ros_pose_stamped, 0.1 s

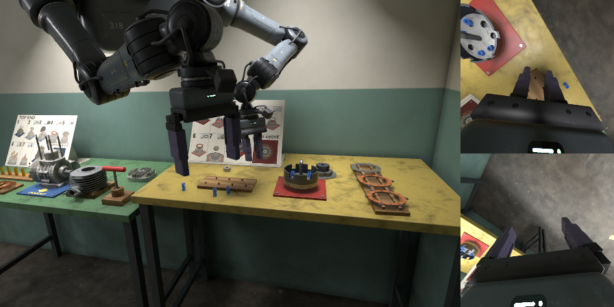R 603 -45 275, 2 3 -100, 15 -99 -3, 94. L 268 270 134, 21 0 -98, -3 -100 0, 30. Base. Camera 1041 -244 431, -84 46 -29, 49 87 -4
right_pose: {position: {x: 0.6032, y: -0.0449, z: 0.2751}, orientation: {x: -0.997, y: -0.075, z: -0.013, w: 0.014}}
right_gripper: {position: 0.0940}
left_pose: {position: {x: 0.2685, y: 0.2696, z: 0.1341}, orientation: {x: 0.994, y: -0.013, z: 0.106, w: 0.000}}
left_gripper: {position: 0.0304}
base: {forward: 0.0000, left: 0.0000, turn_left: 0.000}

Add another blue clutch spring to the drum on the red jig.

right_pose: {position: {x: 0.6031, y: -0.0449, z: 0.2750}, orientation: {x: -0.997, y: -0.075, z: -0.013, w: 0.014}}
left_pose: {position: {x: 0.2490, y: 0.2283, z: 0.1104}, orientation: {x: 0.992, y: -0.076, z: 0.105, w: 0.007}}
